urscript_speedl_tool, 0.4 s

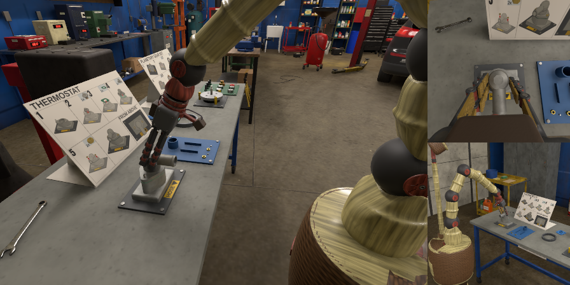R -173 362 544, -42 91 7, 18 0 98, 48. Camera 1325, 0 50 86, 100 0 0

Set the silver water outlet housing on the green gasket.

speedl(in_tool([0.000, 0.000, 0.000, 0.00, 0.00, 0.00]), a=5)
rq_move(136)
